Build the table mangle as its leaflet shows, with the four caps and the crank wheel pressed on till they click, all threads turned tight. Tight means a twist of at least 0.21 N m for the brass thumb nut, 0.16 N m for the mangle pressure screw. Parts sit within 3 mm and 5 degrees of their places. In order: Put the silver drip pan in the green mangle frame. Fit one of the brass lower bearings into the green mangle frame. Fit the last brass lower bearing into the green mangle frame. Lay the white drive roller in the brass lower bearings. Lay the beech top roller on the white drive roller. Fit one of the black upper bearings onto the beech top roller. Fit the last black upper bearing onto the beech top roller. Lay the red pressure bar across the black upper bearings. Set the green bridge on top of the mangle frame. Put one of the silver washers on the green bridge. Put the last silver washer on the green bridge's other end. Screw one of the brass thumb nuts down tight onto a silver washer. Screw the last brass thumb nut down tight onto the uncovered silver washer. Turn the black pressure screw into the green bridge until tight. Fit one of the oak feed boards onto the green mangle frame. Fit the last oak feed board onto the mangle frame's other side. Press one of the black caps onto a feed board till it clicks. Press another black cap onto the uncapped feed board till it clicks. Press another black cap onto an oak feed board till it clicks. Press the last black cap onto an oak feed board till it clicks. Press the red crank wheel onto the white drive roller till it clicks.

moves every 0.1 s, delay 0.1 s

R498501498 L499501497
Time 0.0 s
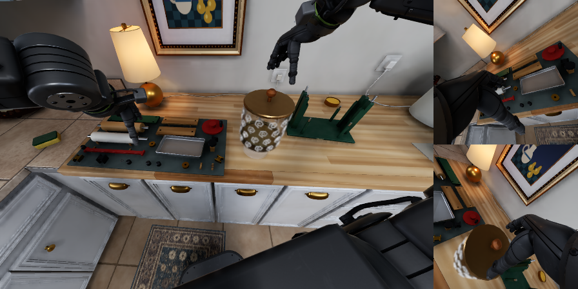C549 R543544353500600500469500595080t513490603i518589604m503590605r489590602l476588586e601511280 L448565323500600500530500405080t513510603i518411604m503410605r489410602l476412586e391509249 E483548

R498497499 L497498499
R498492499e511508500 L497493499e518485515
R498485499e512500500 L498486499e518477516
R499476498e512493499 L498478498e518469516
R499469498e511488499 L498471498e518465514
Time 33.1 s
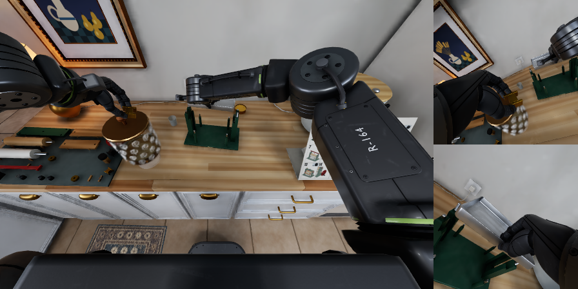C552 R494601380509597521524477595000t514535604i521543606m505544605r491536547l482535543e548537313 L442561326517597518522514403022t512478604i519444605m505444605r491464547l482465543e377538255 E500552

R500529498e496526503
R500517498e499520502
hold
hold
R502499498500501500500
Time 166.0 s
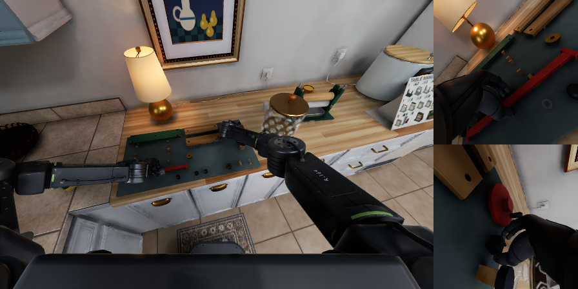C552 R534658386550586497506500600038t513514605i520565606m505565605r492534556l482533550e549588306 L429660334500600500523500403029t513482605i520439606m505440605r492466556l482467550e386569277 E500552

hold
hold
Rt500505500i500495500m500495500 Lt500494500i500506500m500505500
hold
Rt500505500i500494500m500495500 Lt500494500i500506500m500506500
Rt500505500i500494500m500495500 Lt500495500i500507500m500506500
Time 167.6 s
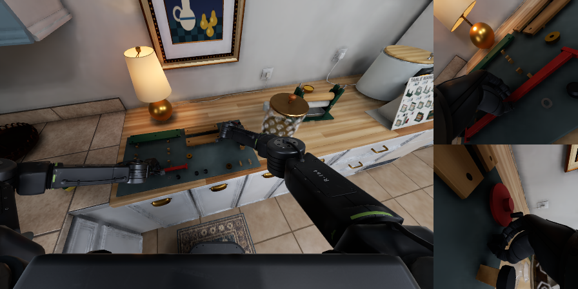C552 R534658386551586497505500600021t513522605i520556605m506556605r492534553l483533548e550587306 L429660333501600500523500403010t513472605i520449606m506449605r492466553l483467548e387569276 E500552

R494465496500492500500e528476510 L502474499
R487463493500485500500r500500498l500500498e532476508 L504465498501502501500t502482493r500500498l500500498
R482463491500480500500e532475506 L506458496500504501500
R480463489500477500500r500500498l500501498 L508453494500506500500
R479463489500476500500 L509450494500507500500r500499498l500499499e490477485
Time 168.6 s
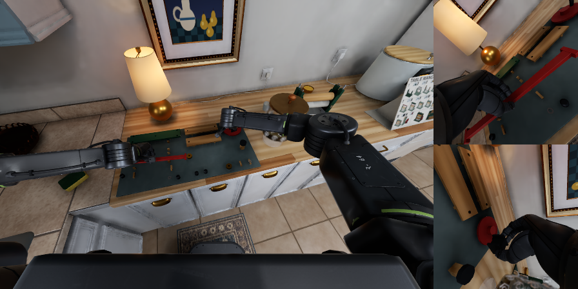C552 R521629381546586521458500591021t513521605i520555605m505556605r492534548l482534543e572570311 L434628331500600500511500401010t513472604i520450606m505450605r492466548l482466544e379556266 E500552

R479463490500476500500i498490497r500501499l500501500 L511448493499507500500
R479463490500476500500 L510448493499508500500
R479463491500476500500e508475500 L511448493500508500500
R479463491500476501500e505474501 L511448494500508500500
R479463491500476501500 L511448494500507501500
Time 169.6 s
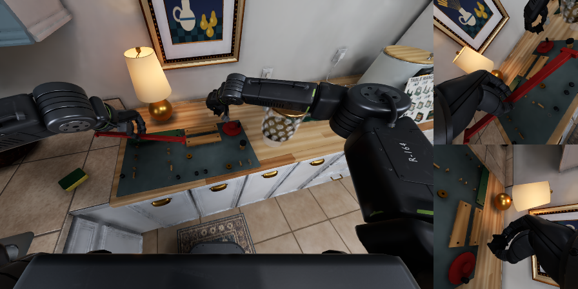C552 R501598375522586546409501542021t513521605i519556605m505556605r492535547l482535543e579551311 L441585327500600500491500400010t513472604i520450606m505450605r491465547l482465543e377544259 E500552

R483469492500479501500 L505479497499503500500
R486475494500484500500
R491483495500489500500 L502495498
hold
R500497497500497501500
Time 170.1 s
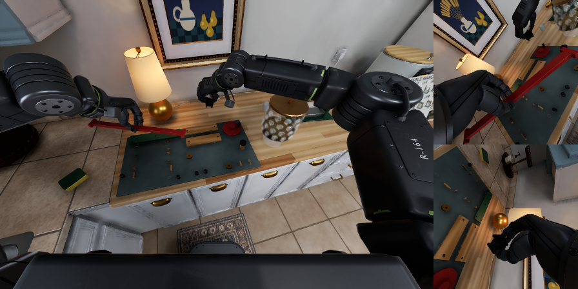C552 R493586373508586550401501516021t513521605i519556605m505556605r492535547l482535543e577547311 L443576326500600499487499401010t513472604i520450606m505450605r491465547l482465543e378542260 E500552

R501499498
hold
hold
hold
hold
B500499500
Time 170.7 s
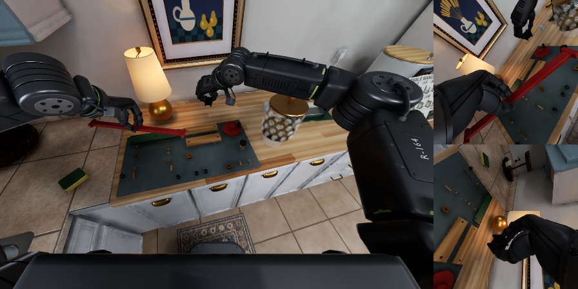C552 R493585372506586550401500513021t513521605i519556605m505556605r492535547l482535543e577547311 L443576326500600499487499401010t513472604i520450606m505450605r491465547l482465543e378542260 E500552

B502495501
B503489502
B505483503
B507478504
B509472506
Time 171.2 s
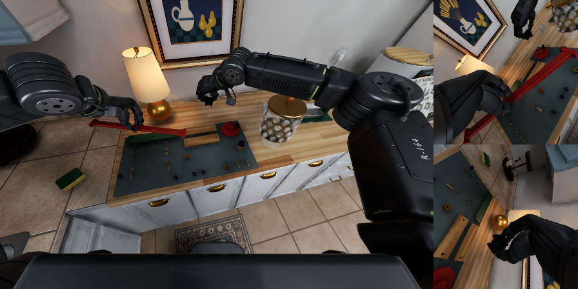C552 R494585373507586550401500513021t513521605i519556605m505556605r492535547l482535543e578547311 L444576326500600499487499401010t513472604i520450606m505450605r491465547l482465543e378541260 E500552

B510467507
B511462507
B513458508
B515453509
B516449510
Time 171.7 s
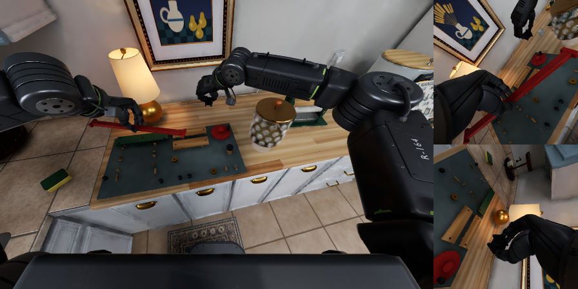C552 R493585372506586550401500513021t513521605i519556605m505556605r492535547l482535543e576547310 L443576326500600499487499401010t513472604i520450606m505450605r491465547l482465543e376541260 E500552

B517445511
B518442511
B519439512
B520437512
B521434513
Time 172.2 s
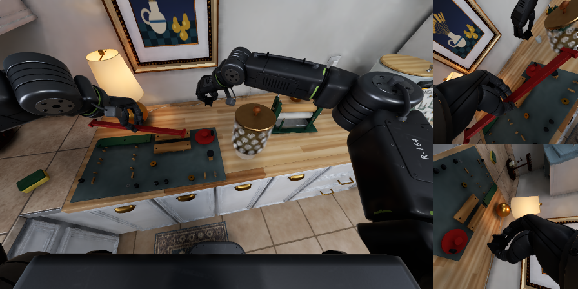C552 R493585372506586550401500513021t513521605i519556605m505556605r492535547l482535543e574547309 L443576326500600499487499401010t513472604i520450606m505450605r491465547l482465543e374541259 E500552

B522432513
L488498492501500499500 B522431513
R483499497500500498500 B521431513
B522431514
B522432514
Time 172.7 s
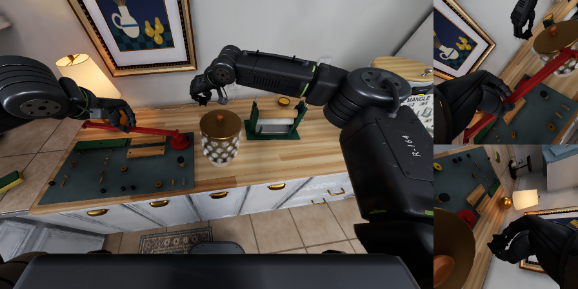C552 R486583372506586550401500513021t513521605i519556605m505556605r492535547l482535543e561545312 L436575326499600500487500401010t513472604i520450606m505450605r491465547l482465543e364544256 E500552

R502503503 B522432513
B521432513
B521433513
B520436512
B519440512
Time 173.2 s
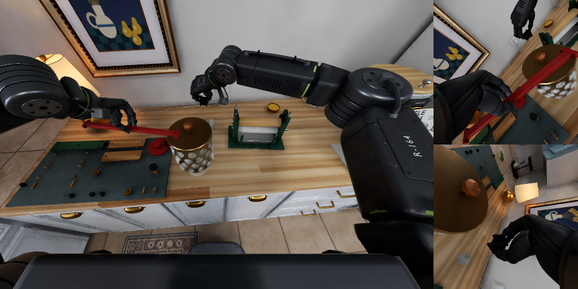C552 R487584371507587550401500513021t513521605i519556605m505556605r492535547l482535543e564544309 L438576325499600500487500401010t513472604i520450606m505450605r491465547l482465543e367543253 E500552

L504496498 B518443512
B517445511
B516448509
B515452509
B514457508
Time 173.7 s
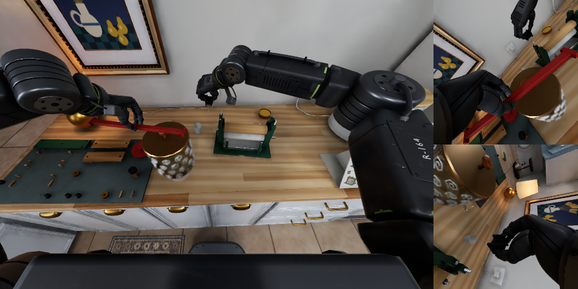C552 R493584372506587550401500513021t513521605i519556605m505556605r492535547l482535543e573545310 L443575326499600500486500401010t513472604i520450606m505450605r491465547l482465543e374540260 E500552

B512462508
Lt501482494m500508497r500499500 B510467507
B508472506
B507477504
B505483503
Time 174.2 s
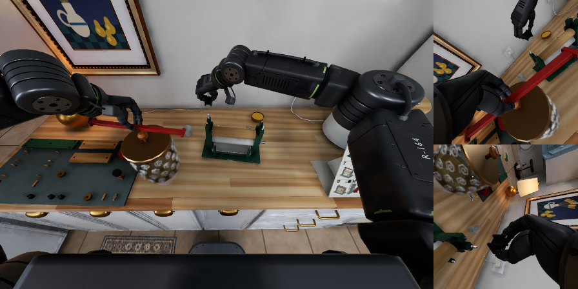C552 R493584372507587550401500513021t513521605i520556605m505556605r492535547l482535543e576545310 L443575326500600500487500401010t513472605i520450606m506449606r491464547l482465543e377540259 E500552

B503489502
B502494501
hold
hold
hold
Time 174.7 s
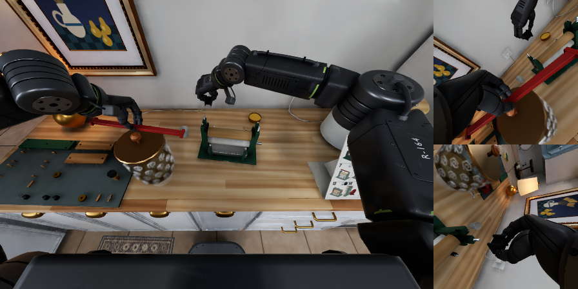C552 R493584372507587550401500513021t513521605i519556605m505556605r492535547l482535543e577545311 L443575326499600500487500401010t512472605i520450605m506449606r491464547l482465543e378540259 E500552

hold
hold
R502486499
R499472500
R491463504500499500500
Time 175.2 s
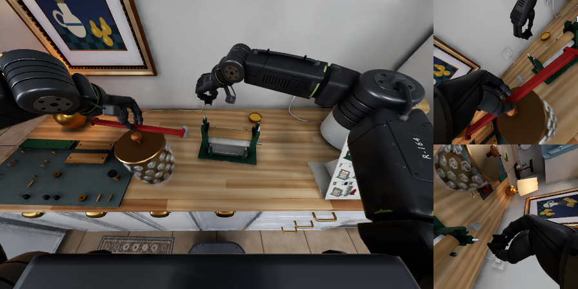C552 R493582372507587550401500513021t513521605i519556605m505556605r492535547l482535543e577545311 L443575326499600500487500401010t512472605i520450605m506449606r491464547l482465543e378540260 E500552

R484468507
R485497506 Lt503482493i499509497m499509496
R491530503e490513504
R498554501500500500500
R501563500
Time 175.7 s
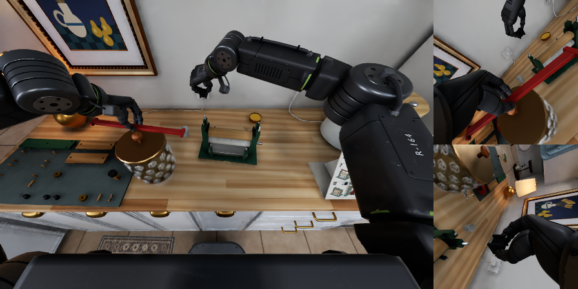C552 R488580375507587549401501512021t513521605i519556605m505556605r492535547l482535543e572543312 L443575326500600500487500401010t513472605i521450606m506449606r491464547l482465543e378540260 E500552

R501564499
R500560498
R500550497
R500538497t501518494m500493497r500501500
R501522498
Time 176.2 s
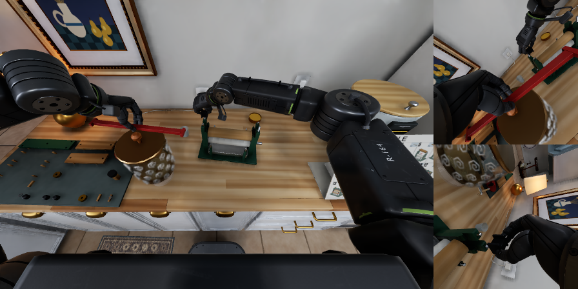C552 R488605375507587549401501512021t513521605i519556605m505556605r492535547l482535543e571555313 L443575326500600500487500401010t513472604i521450606m506449606r491464547l482465543e378540259 E500552

hold
hold
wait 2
R501499498
hold
R500503499e496499501
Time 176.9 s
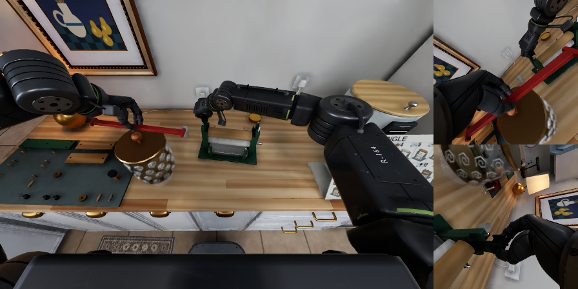C552 R488609375507587549401501512021t512522604i520556605m505556605r492536547l482535543e570559313 L443575326500600500487500401010t513472604i521450606m506449606r491464547l482465543e378540260 E500552

R497509499500502502500
R496513499
R497516499
R499518499
R500523498
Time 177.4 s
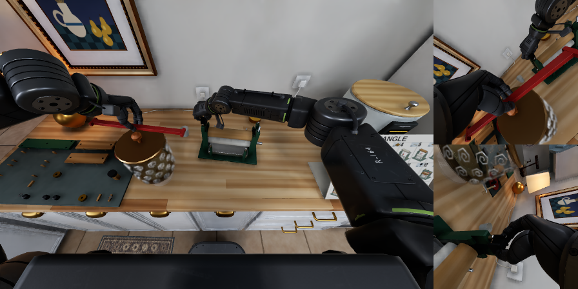C552 R486613376506587549401499514021t512522604i520556605m505556605r492536547l482535543e569560313 L443575326500600500487500401010t513472604i521450606m506449606r491464547l482465543e378540260 E500552

R501526498
R501526498
R501522498
R501516498
R501510498
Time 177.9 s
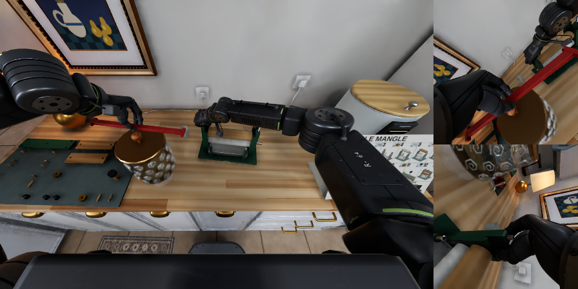C552 R486624376506587549401499514021t512522604i520556605m505556605r492536547l482535543e567566312 L443575326500600500487500401010t513472604i521450606m506449606r491464547l482465543e378540260 E500552

hold
R502502498t503518495m500493498
hold
hold
Rt502509498i500495499m500496499 Lt503482493i497510496m499510495
Rt500499500i500499500m500499500
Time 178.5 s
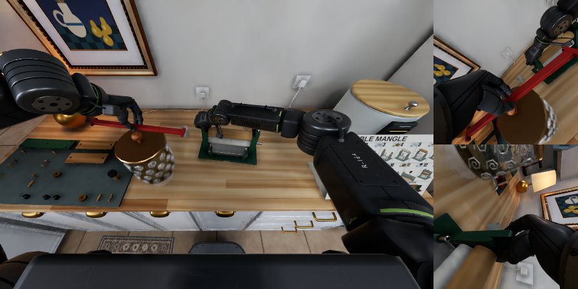C552 R486626376506587549401499514021t511522604i520556605m505556605r492536547l482535543e567568312 L443575326500600500487500401010t513472604i521450606m506449606r491464547l482465543e378540260 E500552

Ri500501500m500501500
Rt500498500i500501500m500501500
Rt500497500i500502500m500502500
Rt500496500i500503499m500503499 Li499511497m499508496
Rt501492500i500507499m500506499r500500501l500499502
